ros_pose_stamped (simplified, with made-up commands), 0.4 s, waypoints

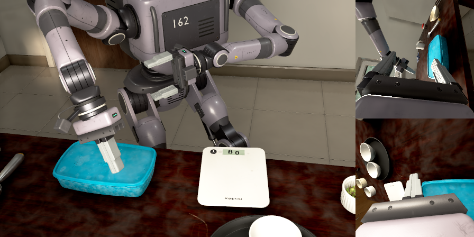R 567 -477 150, 46 7 -88, -65 -65 -39, 0. L 350 -263 197, -2 -100 -8, -1 8 -100, 94. Camera 1223 -669 705, -73 40 -55, 52 85 -7
right_pose: {position: {x: 0.5669, y: -0.4767, z: 0.1496}, orientation: {x: -0.885, y: 0.397, z: -0.203, w: 0.132}}
right_gripper: {position: 0.0000}
left_pose: {position: {x: 0.3502, y: -0.2632, z: 0.1970}, orientation: {x: -0.004, y: -0.734, z: 0.680, w: 0.010}}
left_gripper: {position: 0.0940}

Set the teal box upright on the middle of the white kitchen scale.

right_pose: {position: {x: 0.5670, y: -0.4767, z: 0.0850}, orientation: {x: -0.885, y: 0.397, z: -0.203, w: 0.132}}
left_pose: {position: {x: 0.3505, y: -0.2631, z: 0.1325}, orientation: {x: -0.004, y: -0.734, z: 0.679, w: 0.010}}
